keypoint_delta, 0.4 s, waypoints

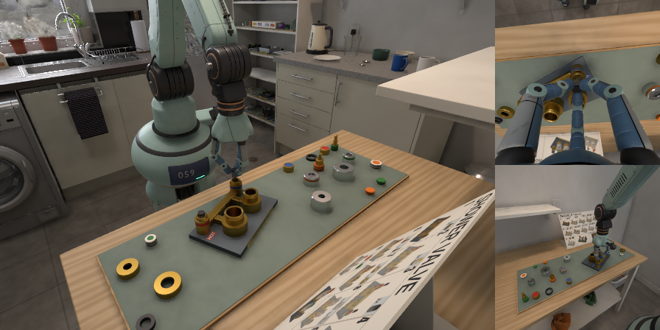R -40 367 599, 0 100 1, 100 0 6, 10, tips 0 -14 145, 10 5 146, -11 7 146. Base. Camera 469, -1 51 86, 100 2 0

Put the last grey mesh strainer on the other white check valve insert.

R503507502510501500490501499t500507497i492495496m509493495 B500500500
